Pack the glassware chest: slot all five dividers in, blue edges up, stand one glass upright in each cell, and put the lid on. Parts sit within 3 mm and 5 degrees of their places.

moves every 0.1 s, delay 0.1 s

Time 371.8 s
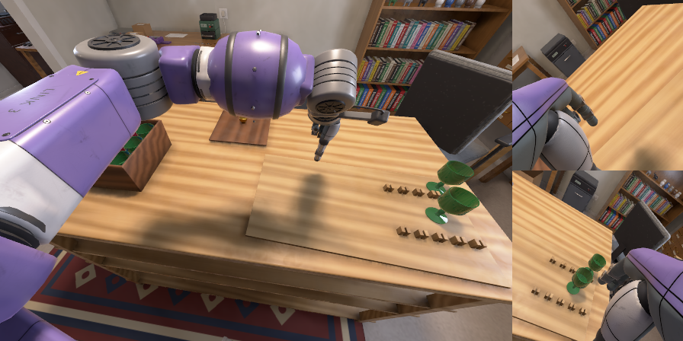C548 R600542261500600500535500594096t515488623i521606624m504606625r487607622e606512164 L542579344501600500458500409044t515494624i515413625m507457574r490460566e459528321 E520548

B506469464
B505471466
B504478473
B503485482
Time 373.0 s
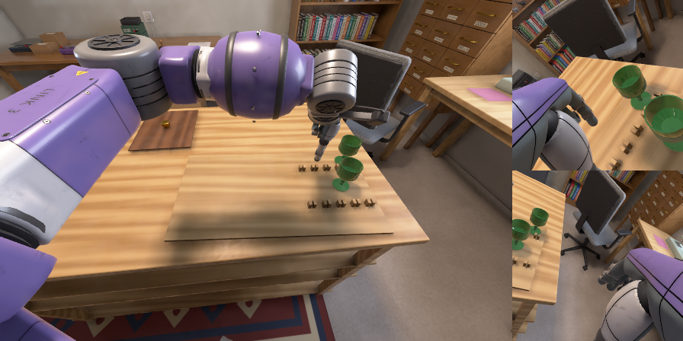C548 R600542261500600500535500594096t515488623i521606624m504606625r487607622e604512166 L542579344500600500458500409044t515494624i515413625m507457574r490460566e455528321 E520548

B507482476
B503490487
hold
hold
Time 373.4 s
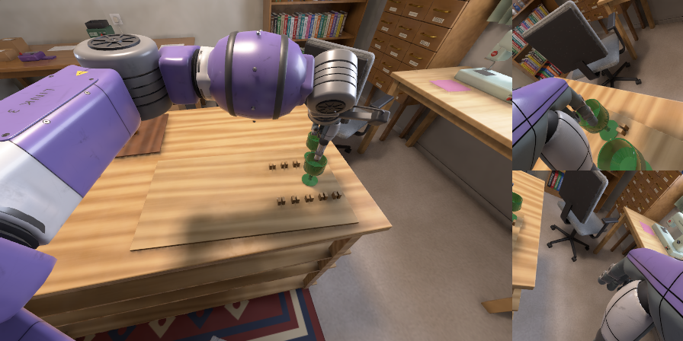C548 R600542261500600500534500594096t515488623i521606624m504606625r487607622e604512166 L542579344500600500458500409044t515494624i515413625m507457574r490460566e454528321 E520548

hold
hold
hold
hold
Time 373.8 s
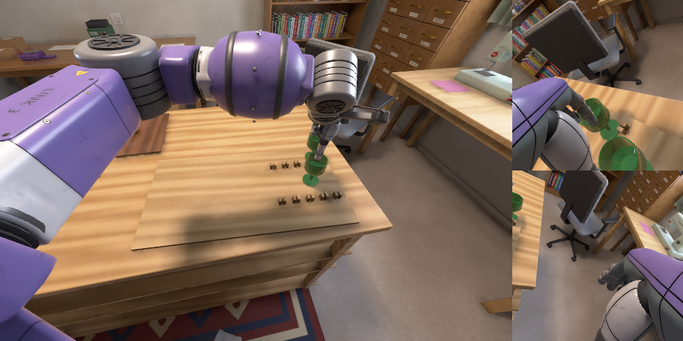C548 R600542261500600500535500594096t515488623i521606624m504606625r487607622e604512165 L542579344500600500458500409044t515494624i515413625m507457574r490460566e455528321 E520548

hold
E504500
E518500
E536500
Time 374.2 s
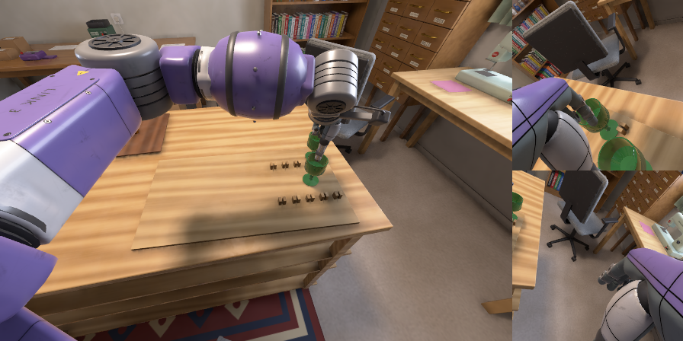C548 R601542259500600500536500593096t515488623i521606624m504606625r487607622e603512164 L544579343500600500456500410044t515494624i515413625m507457574r490460566e457528322 E521548

E544500
E535500
hold
hold
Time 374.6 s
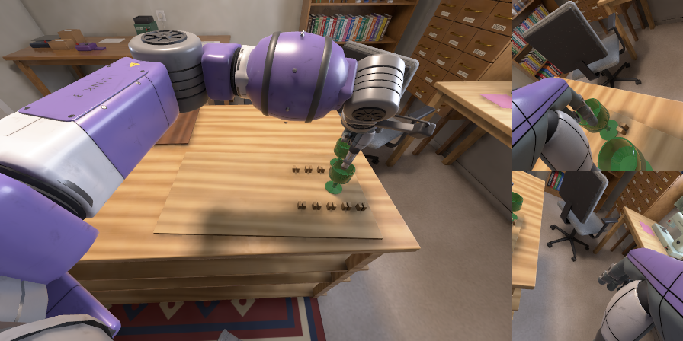C548 R604542243500600500550500587096t515488623i521606624m504606625r487607622e592512149 L560579335500600500443500418044t515494624i515413625m507457574r490460566e471528327 E530548

hold
hold
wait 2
L499507500
L499515499
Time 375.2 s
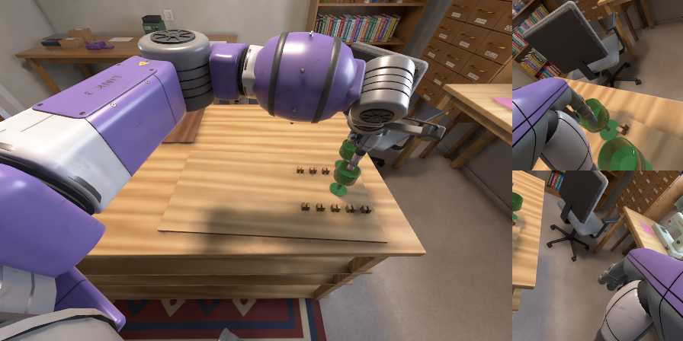C548 R604542242500600500551500586096t515488623i521606624m504606625r487607622e591512148 L561580334500600500442500418044t515494624i515413625m507457574r490460566e471528327 E530548

L499521499
L499522499
L500519500
L500515500
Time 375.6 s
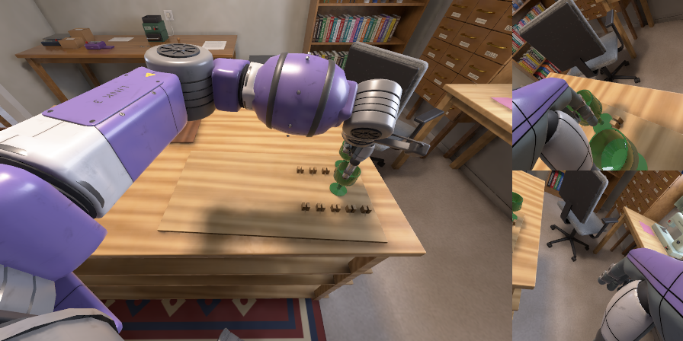C548 R604542242500600500551500586096t515488623i521606624m504606625r487607622e591512148 L560588334500600500442500418044t515494624i515413625m507457574r490460566e471533327 E530548

L500508500
hold
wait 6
L499500501t500494500i500505500
hold
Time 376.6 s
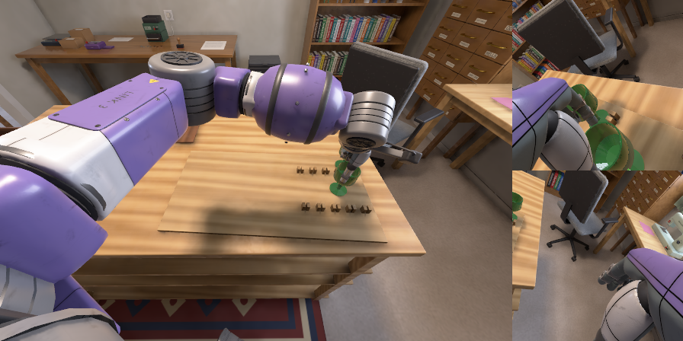C548 R604542242500600500551500586096t515488623i521606624m504606625r487607622e591512148 L560590334500600500442500418044t515494624i515413625m507457574r490460566e471534327 E530548

L500500500i500505500
Lt500496500i500505500
Li500505500
Lt500501500i500505500
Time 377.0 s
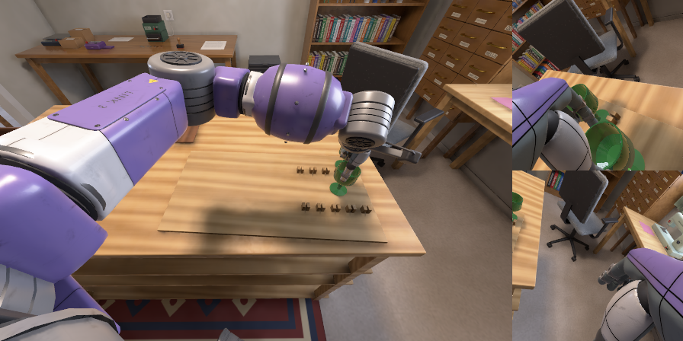C548 R604542242500600500551500586096t515488623i521606624m504606625r487607622e591512148 L560590334500600500442500418035t515488624i515419626m507457574r490460566e471534327 E530548

Lt500497500
Lt501491499i501508499m500500498r500500497
Lt501485499i501511499m500500497
Lm500500497r500500497
L500495500t501485498i501513498m500500497r500500497
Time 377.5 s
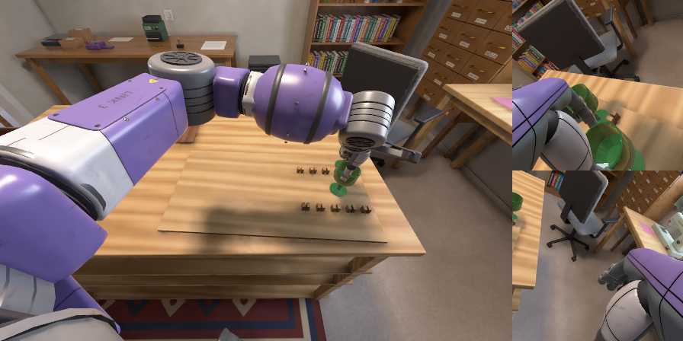C548 R604542242500600500551500586096t515488623i521606624m504606625r487607622e591512148 L560590334500600500442500418033t515487624i515421626m507457571r490460563e471534327 E530548

L500486500i501514498m500500497r500500497e499489501
L500471500m500500497r500500497
L500457500m500500497r500500497
L500447500
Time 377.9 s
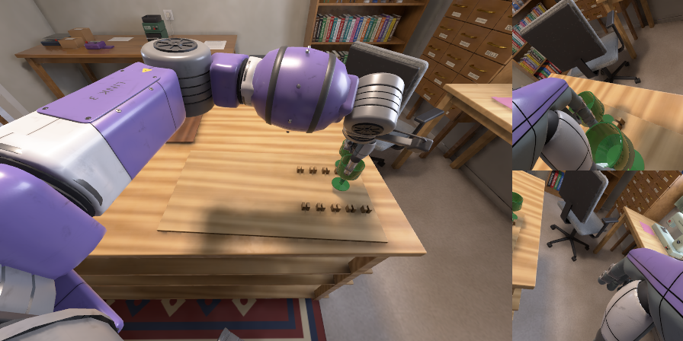C548 R604542242500600500551500586096t515488623i521606624m504606625r487607622e591512148 L560579334500600500443500418033t515486624i515421625m507457568r490460559e471528328 E530548

L499442500m500500497r500499497e499469498
L486448502500498501500e490471499
L465463504500496501500e471479502
L445480507500494500500m500499498r500499499e451490505
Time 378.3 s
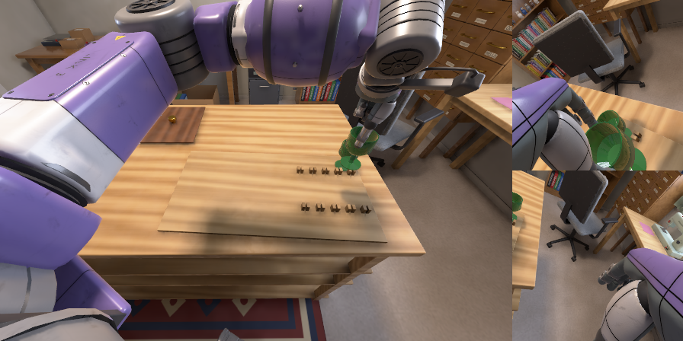C548 R604543243500600500551500586096t515488623i521606624m504606625r487607622e591512148 L554559335500600500445500417033t515486624i515421625m507457565r490459557e465518328 E530548

L434492508500493500500e441499503
L429498508499492500500e436503498
L427500508499491500500m500499499r499499500e433505492
L428501508500491500500e433506486
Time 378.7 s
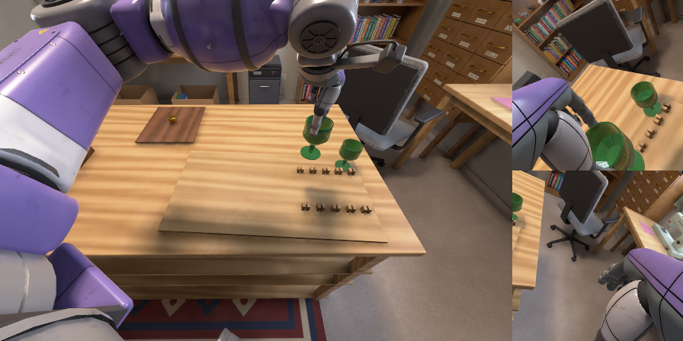C548 R604542243500600500551500586096t515488623i521606624m504606625r487607622e591512148 L526557338501600500454500411033t515486624i515421625m507456563r490458556e439518327 E530548

L428501508500492501500e436508480
L428500508500492501500e436507473
L428501508499491501500
L428501508499491501500
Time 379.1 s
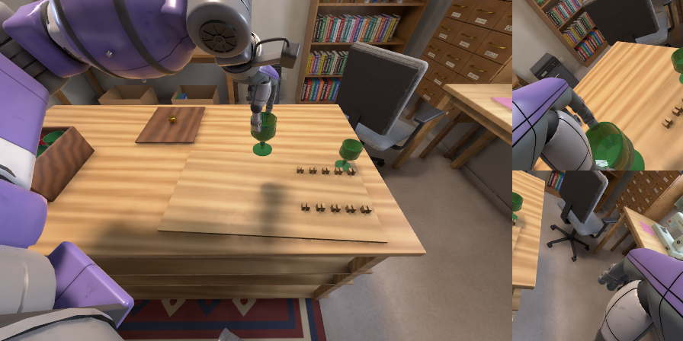C548 R604542242500600500551500586096t515488623i521606624m504606625r487607622e591512148 L496557342501600500465501406033t515486624i515421625m507455563r489457556e412522317 E530548

L429501508500492501500
L429501508500492500500
L429500508500492500500
L428500508500492501500
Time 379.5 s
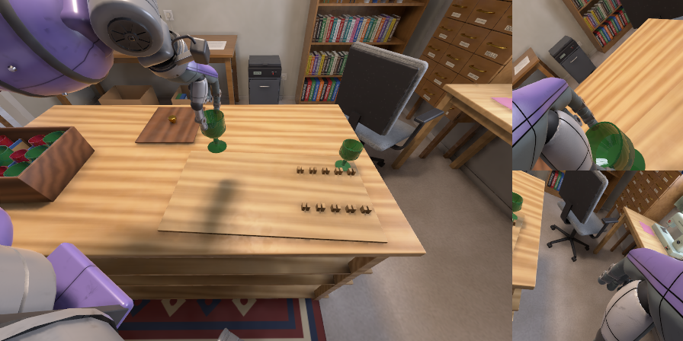C548 R604542243500600500551500586096t515488623i521606624m504606625r487607622e591512148 L467557345501600500476501403033t515486624i515421625m507455563r489457556e391527297 E530548

L428500508500491501500e470513449
L429500507499490500500e476513452
L429500504500489500500e481513454
L428500500500486501500e486512457
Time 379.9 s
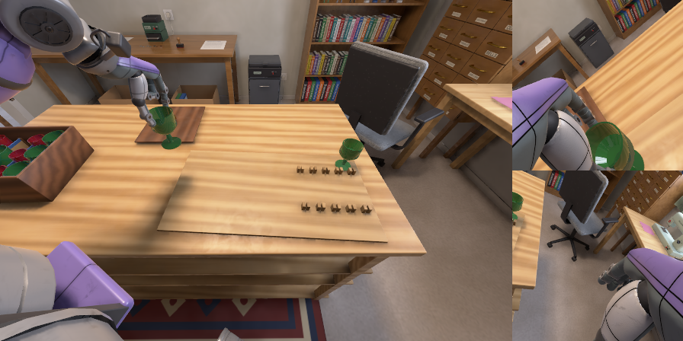C548 R604542242500600500551500586096t515488623i521606624m504606625r487607622e591512148 L437557348501600500490500401033t515486624i515421625m507455563r489457556e380532276 E530548

L429501496500484501500e490510459
L429500494500482500500e493509462
L430499492500481500500e496507468
L429500491500479501500e498507472
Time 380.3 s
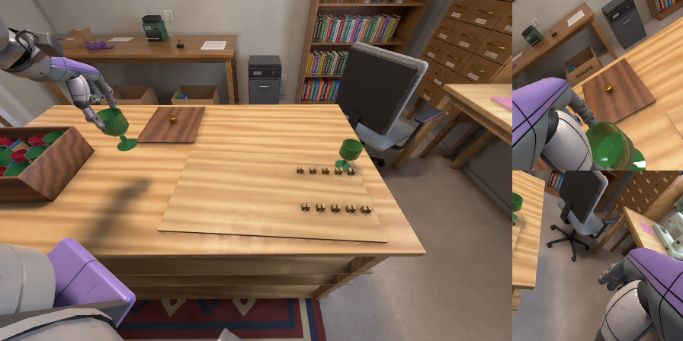C548 R604542242500600500551500586096t515488623i521606624m504606625r487607622e591512148 L407557346501600500515500401033t515486624i515421625m507455563r489457556e377536260 E530548

L430500491500480501500e499503478
L430499492500480501500e499501480
L430500492500480501500e500501487
L431500492500480501500e500500492
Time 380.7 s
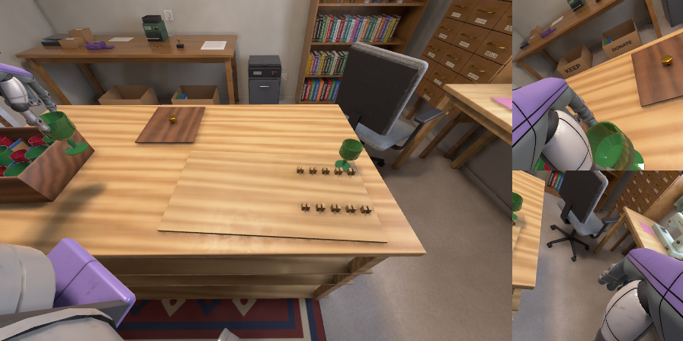C548 R604542242500600500551500586096t515488623i521606624m504606625r487607622e591512148 L377558343500600500543500410033t515486624i515421625m507455563r489457556e376538251 E530548

L430500491500480501500e499498496
L430500492500480501500e500496501
L431500492500480501500
L430499492500480501500t500486498
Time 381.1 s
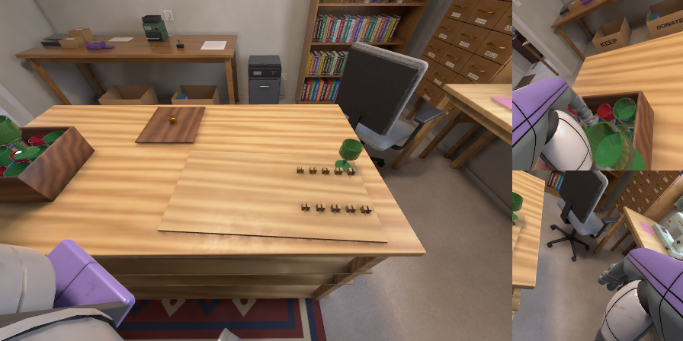C548 R604542242500600500551500586096t515488623i521606624m504606625r487607622e591512148 L347558339501600500567499426033t515486624i515421625m507455563r489457556e376536251 E530548

L431499493501481501500
L433500493501481501500
L440501494500483501500
L455505496500487502500
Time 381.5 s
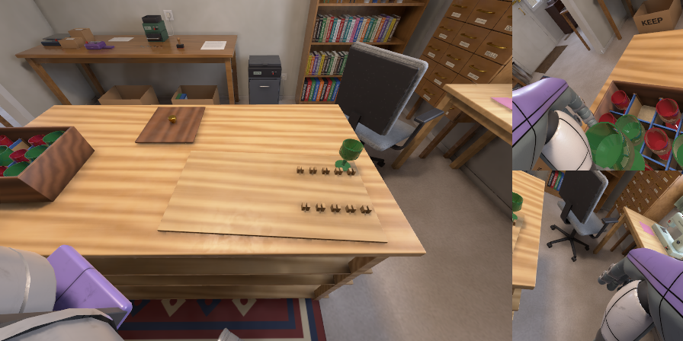C548 R604542242500600500551500586096t515488623i521606624m504606625r487607622e591512148 L320558335501600500584499446033t514486624i515421625m507455563r489457556e376532260 E530548

L475510499500493502500
L490510501500497501500
L497505502
hold
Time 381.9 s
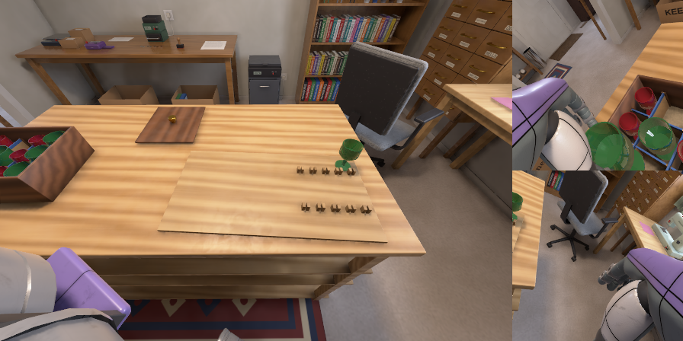C548 R604542242500600500551500586096t515488623i521606624m504606625r487607622e591512148 L313562335501600500588499452033t514486624i515421625m507455563r489457556e377531264 E530548

L501500501500500501500
hold
hold
L500507499501500500500
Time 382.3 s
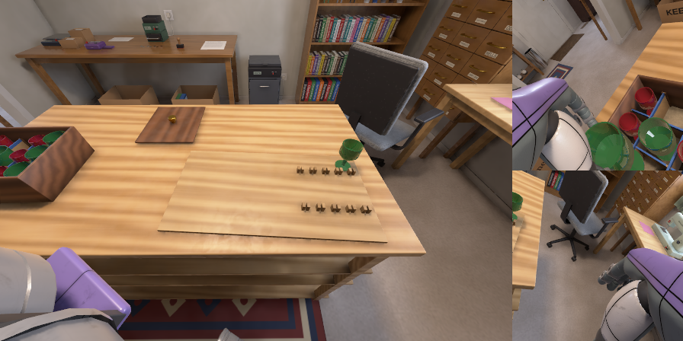C548 R604542242500600500551500586096t515488623i521606624m504606625r487607622e591512148 L313562335500600500588500452033t514486624i515421625m507455563r489457556e377531263 E530548

L500516498502500500500
L500525498e499514493
L500529500
L500532500
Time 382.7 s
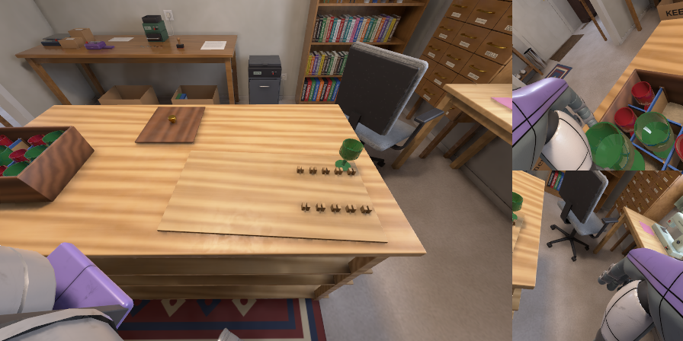C548 R604542242500600500551500586096t515488623i521606624m504606625r487607622e591512148 L313570334500600501588501452033t514486624i515421625m507455563r489457556e377535261 E530548

L500531500
L500528500
L500525500
L500521500
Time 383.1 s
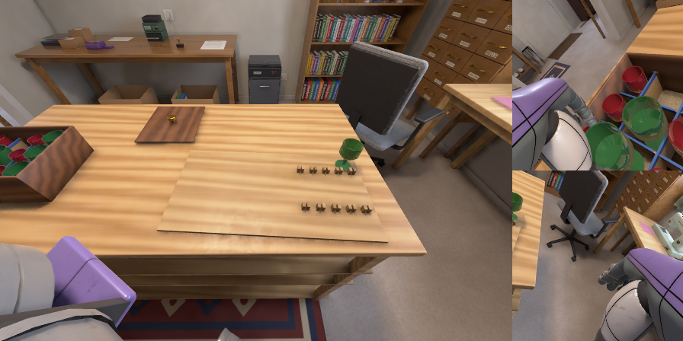C548 R604542242500600500551500586096t515488623i521606624m504606625r487607622e591512148 L313581334500600501588501452033t514486624i515421625m507455563r489457556e377538260 E530548

L500517500
L500515500
L500511500
L500506500
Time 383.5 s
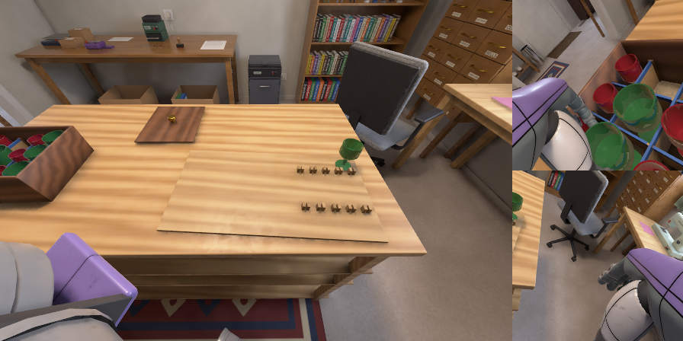C548 R604542242500600500551500586096t515488623i521606624m504606625r487607622e591512148 L313589334500600501588501452033t514486624i515421625m507455563r489457556e377541260 E530548

hold
hold
L501498500
L501497500
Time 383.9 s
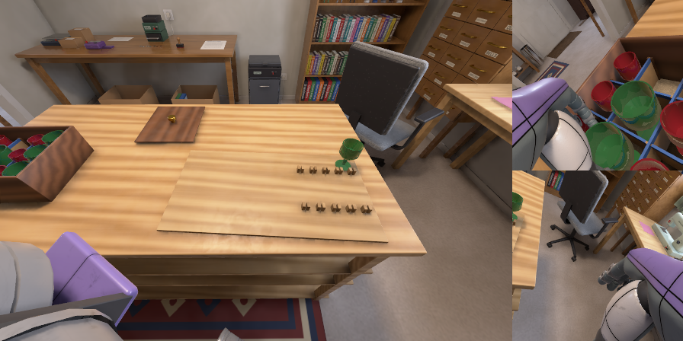C548 R604542242500600500551500586096t515488623i521606624m504606625r487607622e591512148 L313589334500600502588501452033t514486624i515421625m507455563r489457556e377541260 E530548

L501499500
L500502500
hold
hold
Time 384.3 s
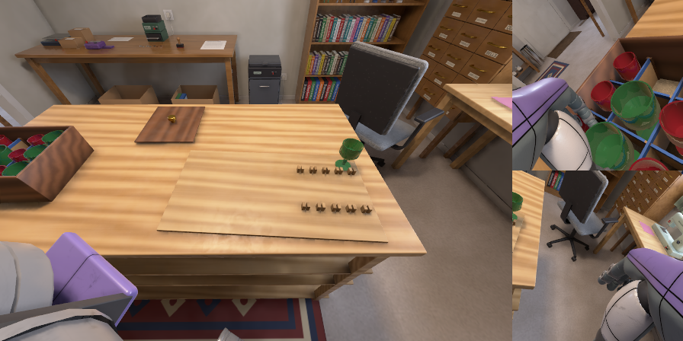C548 R604542242500600500551500586096t515488623i521606624m504606625r487607622e591512148 L313590334500600502588501452033t514486624i515421625m507455563r489457556e377541260 E530548

hold
Lt501493500i501507500
Lt500499500i500501500
Lt500501500i500499500
Lt500502500i500499500
Lt500502500i500498500
Lt500503500i500498500
Li500497500
Li500498500m500501504r500501503
Lt501500500i500499500m500502507r500501505
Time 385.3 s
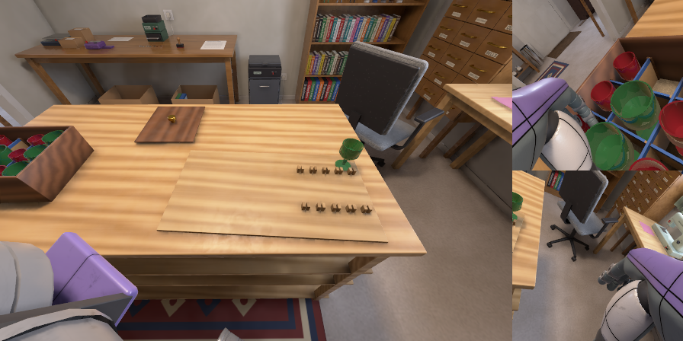C548 R604542242500600500551500586096t515488623i521606624m504606625r487607622e591512148 L313590334500600502588501452040t514491624i515416626m507455563r489457557e377541260 E530548

Lm500502507r501501505
Lm500500506r501501505
Lm500499505r501501505
Lr500501504
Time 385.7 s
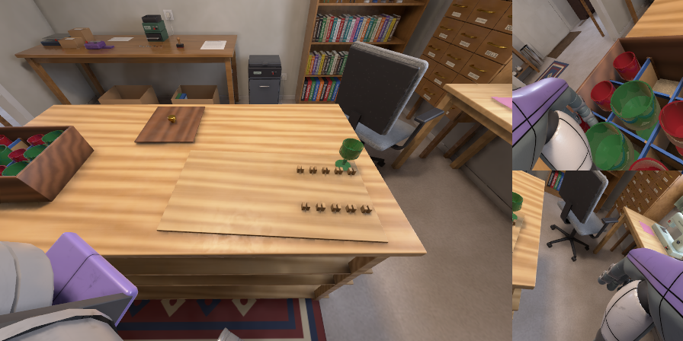C548 R604542242500600500551500586096t515488623i521606624m504606625r487607622e591512148 L313590334500600502588501452039t515491624i515416626m507457572r490459563e377541260 E530548

L500495500
L500486500
L508476501500503500500
L522470503500507499500e499496487
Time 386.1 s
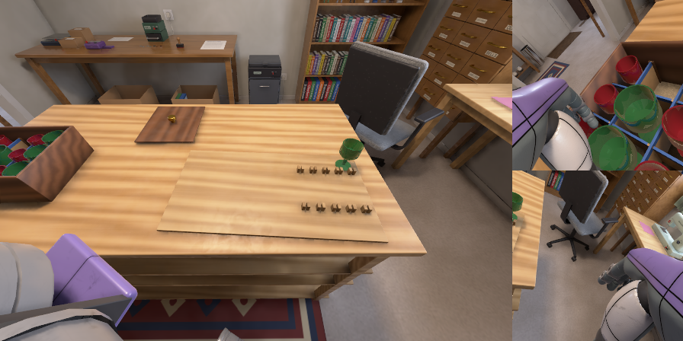C548 R604542242500600500551500586096t515488623i521606624m504606625r487607622e591512148 L313586334500600502588501452039t515491624i515416626m507456574r490460566e377540259 E530548

L540474504500513500500e499502478
L557487505500518500500
L568497506499521500500
L571501507499522499500
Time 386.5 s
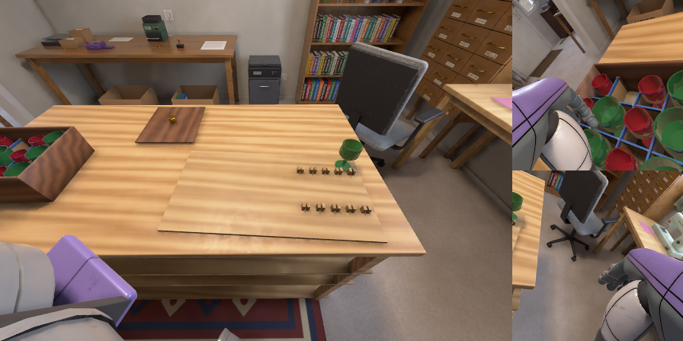C548 R604542242500600500551500586096t515488623i521606624m504606625r487607622e591512148 L335578337499600501574501433039t515491624i515416626m507456574r490460566e377541248 E530548

L573501508500523499500e502506484
L572501507500523499500e502506489
L572501507499523499500e501504495
L573501507499524499500e501504500
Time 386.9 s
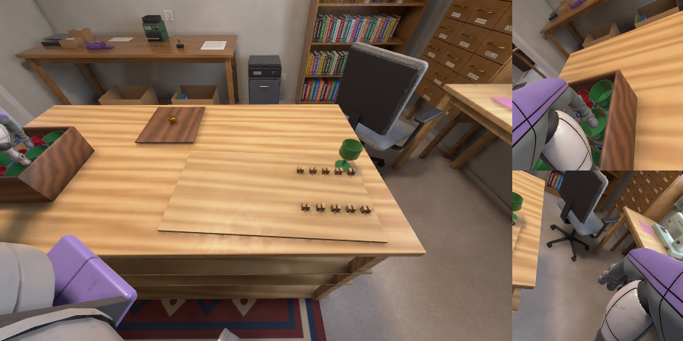C548 R604542242500600500551500586096t515488623i521606624m504606625r487607622e591512148 L365578339499600501548501412039t515491624i515416626m507456574r490460566e377543243 E530548

L571501507500523498500
L572501508500523498500
L573502507499523499500e498498515
L573501507500523499500e499499522
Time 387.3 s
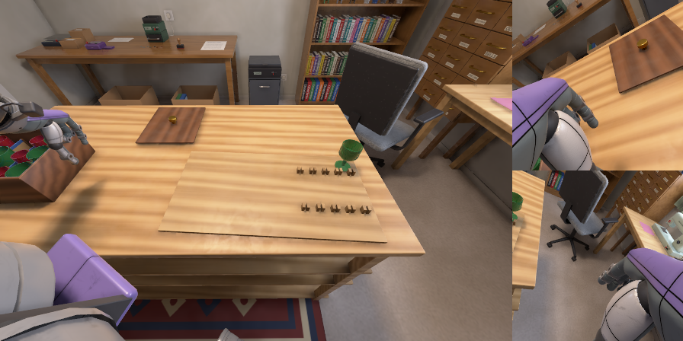C548 R604543243500600500551500586096t515488623i521606624m504606625r487607622e591512148 L395579342500600500517500401039t515491624i515416626m507456574r490460566e377543247 E530548

L571501507500523499500e499497526
L572500508500523499500e500495533
L572501508500522500500e501491539
L570500507500521500500e504490543
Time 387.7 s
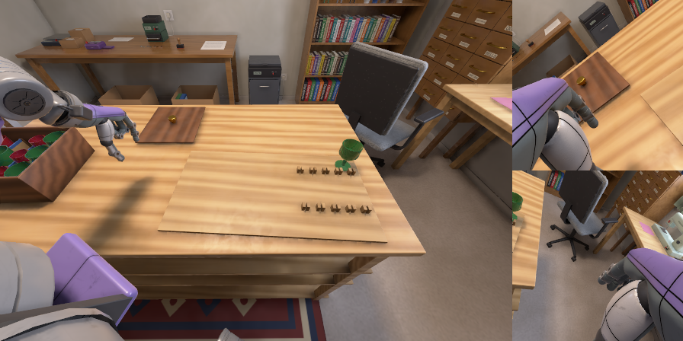C548 R604542242500600500551500586096t515488623i521606624m504606625r487607622e591512148 L425579345500600501485501401039t515491624i515416626m507456574r490460566e377540260 E530548

L570501506500519499500e509489549
L570499507500517499500e513486553
L571501507500514499500e520484558
L572499508500512499500
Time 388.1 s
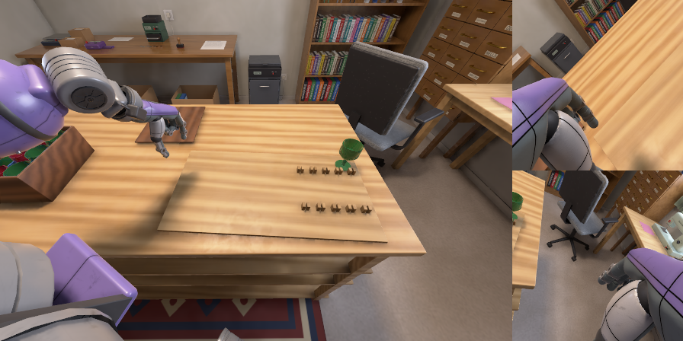C548 R604542242500600500551500586096t515488623i521606624m504606625r487607622e591512148 L454579347500600500461500408039t515491624i515416626m507456574r490460566e383535282 E530548

L571500507500510500500
L570500507500509500500
L570500507500509499500
L571500507501510499500
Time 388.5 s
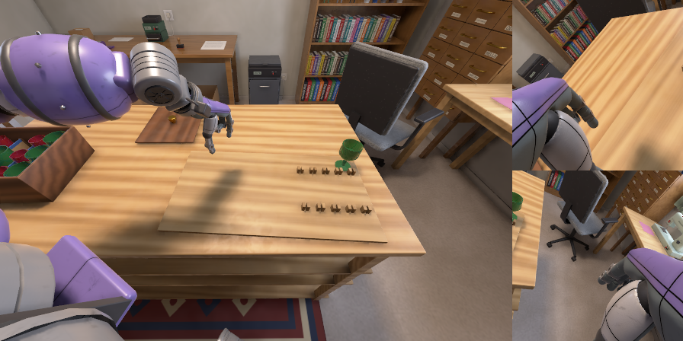C548 R604542242500600500551500586096t515488623i521606624m504606625r487607622e591512148 L484579350500600499448500414039t515491624i515416626m507456574r490460566e399526306 E530548

L570500507501510500500e555485544
L571500507500510500500e560485538
L572500507500510499500e562488532
L571501507501510499500e563493525
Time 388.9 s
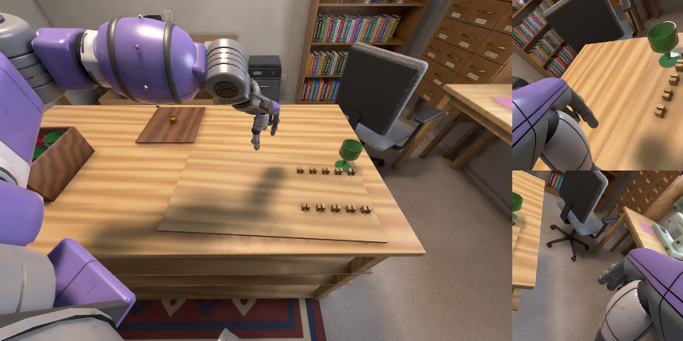C548 R604542243500600500551500586096t515488623i521606624m504606625r487607622e591512148 L513579353500600499437499423039t515491624i515416626m507456574r490460566e423521323 E530548

L571500507501510500500
L571499507501510500500
L570499507500509499500
L570500508500509499500e565502502
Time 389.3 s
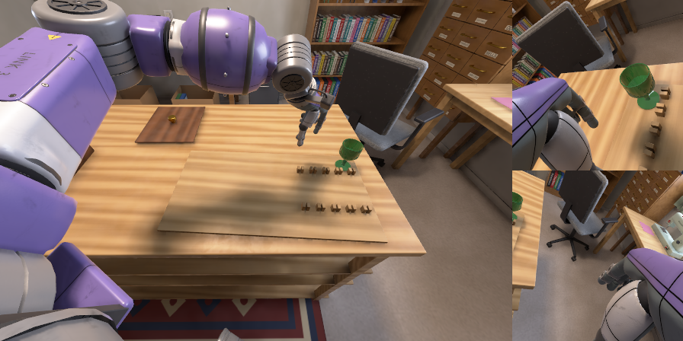C548 R604542242500600500551500586096t515488623i521606624m504606625r487607622e591512148 L543579355500600499426499432039t515491624i515416626m507456574r490460566e451520329 E530548

L566500508501509499500
L560500507501508499500
L547503505501507499500
L527508504501504500500
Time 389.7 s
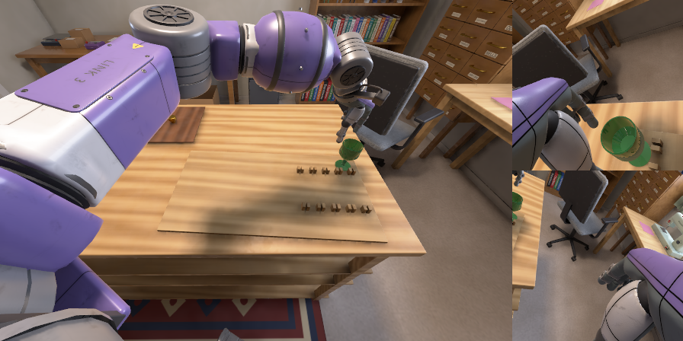C548 R604542242500600500551500586096t515488623i521606624m504606625r487607622e591512148 L568579357500600499419499441039t515491624i515416626m507456574r490460566e475523326 E530548

L512508503
L504505502
hold
hold
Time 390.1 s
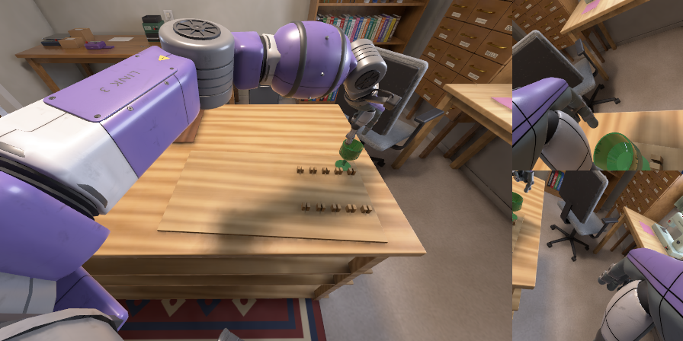C548 R604542242500600500551500586096t515488623i521606624m504606625r487607622e591512148 L572582358500600500418500442039t515491624i515416626m507456574r490460566e480525325 E530548

hold
hold
L500509500t500503500i500497500
L501518500
L501521500
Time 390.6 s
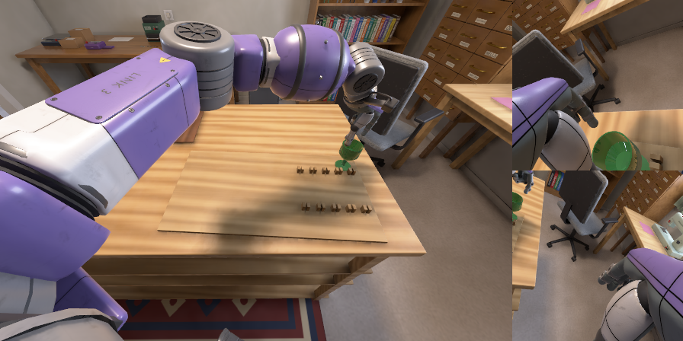C548 R604542242500600500551500586096t515488623i521606624m504606625r487607622e591512148 L572585358500600500418500442042t515492624i515414626m507456574r490460566e480527325 E530548

L500517501
L500510500
L500503500
hold
